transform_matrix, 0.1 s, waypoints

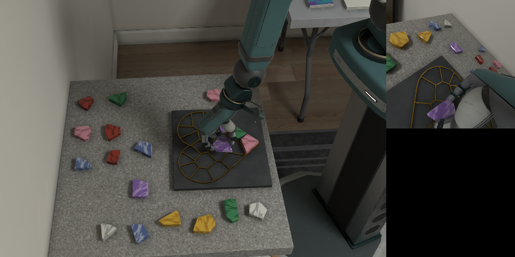R 459 -35 63, -22 9 -97, 95 -21 -24, 23, tips 15 20 124, 15 71 126, 7 44 63. Base. Camera 830 651 1063, -25 -59 -77, -92 39 0
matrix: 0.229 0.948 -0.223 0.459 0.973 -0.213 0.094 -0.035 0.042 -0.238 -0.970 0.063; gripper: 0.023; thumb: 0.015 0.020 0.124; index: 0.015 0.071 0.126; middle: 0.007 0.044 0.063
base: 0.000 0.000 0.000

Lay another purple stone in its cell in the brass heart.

matrix: 0.230 0.938 -0.260 0.422 0.973 -0.213 0.092 -0.038 0.030 -0.274 -0.961 0.057; gripper: 0.008; thumb: 0.016 0.031 0.122; index: 0.017 0.060 0.123
base: 0.001 0.000 0.000
